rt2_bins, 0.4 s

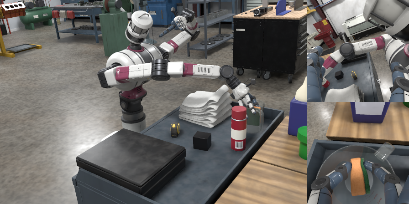R 851 23 123, 67 11 -74, 16 -99 0, 19, tips 0 -19 146, 23 101 131, 0 17 148, -23 101 130. L 306 103 469, 10 -97 -20, -90 0 -43, 126, tips 0 76 145, 23 -74 147, 0 -74 147, -23 -74 147. Camera 1382 -1406 813, -59 71 -39, 79 61 -8

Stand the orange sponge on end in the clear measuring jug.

0 128 128 127 128 128 128 248 128 127 128 128 128 128 128 128 128 128 128 128 128 128 128 128 128 128 0 128 128 128 128 128 128 128 128 128 128 128 128
